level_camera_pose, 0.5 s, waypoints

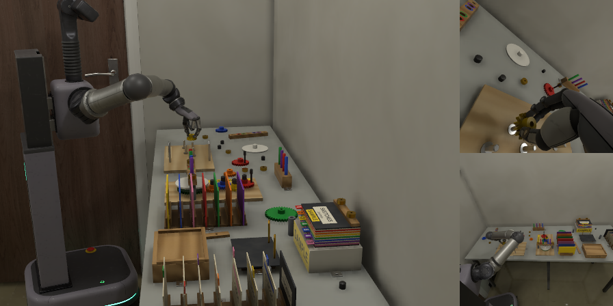R -152 577 2067, 0 100 0, 92 0 -39, 14, tips 13 23 104, 20 50 105, 6 51 106, -8 36 47. Base. Camera 655, 0 30 95, 100 1 0
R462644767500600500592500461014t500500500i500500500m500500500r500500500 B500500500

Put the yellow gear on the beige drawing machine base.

R463649766500600500592500461000t500509498i499497499m500494498r500500501
